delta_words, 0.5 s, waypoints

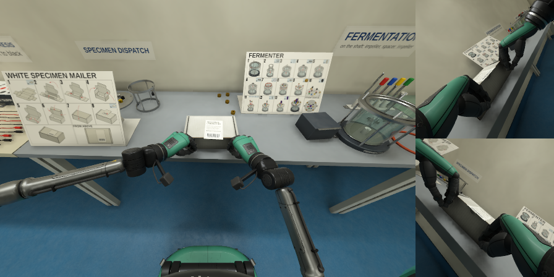R 92 436 345, -22 82 52, -31 -57 77, 0, tips 15 41 124, 21 51 126, 4 51 125, -12 51 122, -28 53 109. L -62 434 340, 34 86 38, -58 51 -64, 0, tips 15 -42 124, 21 -53 125, 4 -50 125, -13 -51 122, -27 -52 109. Base. Head 0 40. Camera 1295, 0 73 68, 100 0 0

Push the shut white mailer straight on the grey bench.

R up 4 near 12 tipaway 0 open 19t500486501i500514501m500515501r499514500l499513500 L up 13 near 12 tipnear 1 tipleft 1t501497499i500502499m500501500r500500500l500499500
